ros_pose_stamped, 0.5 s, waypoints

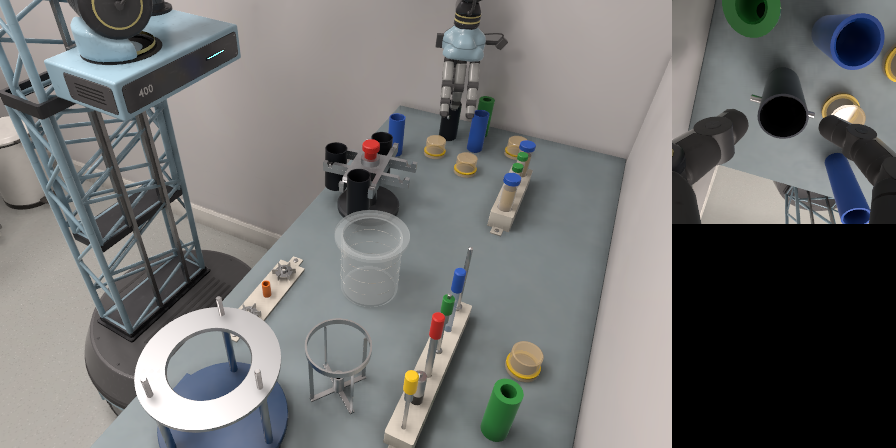R 601 543 127, -1 -1 -100, 39 -92 1, 60, tips 0 -43 176, 30 124 157, 0 40 178, -30 125 157. Base. Camera 977 -676 746, -39 65 -65, 86 51 0
pose: {position: {x: 0.6014, y: 0.5430, z: 0.1273}, orientation: {x: 0.980, y: 0.198, z: -0.004, w: 0.004}}
gripper: {position: 0.0596}
thumb: {thumb_x: 0.0000, thumb_y: -0.0426, thumb_z: 0.1761}
index: {index_x: 0.0303, index_y: 0.1245, index_z: 0.1569}
middle: {middle_x: 0.0000, middle_y: 0.0403, middle_z: 0.1781}
ring: {ring_x: -0.0303, ring_y: 0.1249, ring_z: 0.1568}
base: {forward: 0.0000, left: 0.0000, turn_left: 0.000}

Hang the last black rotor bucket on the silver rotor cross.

pose: {position: {x: 0.6023, y: 0.5439, z: 0.1087}, orientation: {x: 0.980, y: 0.200, z: -0.004, w: 0.004}}
gripper: {position: 0.0481}
thumb: {thumb_x: 0.0000, thumb_y: -0.0364, thumb_z: 0.1761}
index: {index_x: 0.0303, index_y: 0.1240, index_z: 0.1574}
middle: {middle_x: 0.0000, middle_y: 0.0339, middle_z: 0.1781}
ring: {ring_x: -0.0303, ring_y: 0.1253, ring_z: 0.1570}
